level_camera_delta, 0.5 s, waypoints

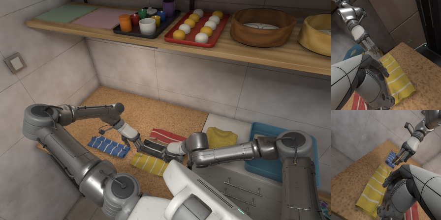R -11 898 554, -4 100 2, -91 -4 41, 49, tips 13 18 134, 25 84 135, 7 83 135, -11 43 72. L -223 900 651, 4 100 -2, -91 4 41, 50, tips 13 -18 134, 26 -84 135, 6 -84 135, -11 -44 71. Base. Camera 1806, -4 69 72, 100 5 0

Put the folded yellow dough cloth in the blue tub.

R498594494500500501499t500500500i500499500m500499500r500500500 L502592491499500499501t500500500r500500500 B500500500
